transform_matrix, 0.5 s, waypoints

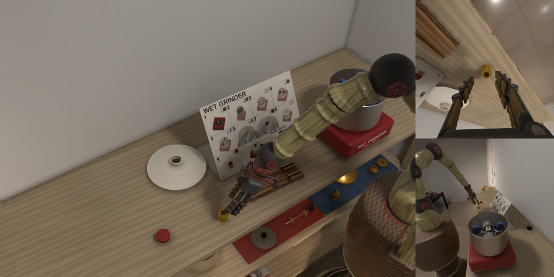R 507 358 97, 32 23 -92, -60 80 -1, 56. Base. Camera -35 1078 1360, 46 -51 -73, -74 -67 -1
matrix: -0.735 -0.598 0.319 0.507 -0.551 0.801 0.232 0.358 -0.395 -0.006 -0.919 0.097; gripper: 0.056
base: 0.000 0.000 0.000

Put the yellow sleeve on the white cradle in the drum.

matrix: -0.732 -0.602 0.319 0.522 -0.554 0.799 0.236 0.373 -0.397 -0.004 -0.918 0.044
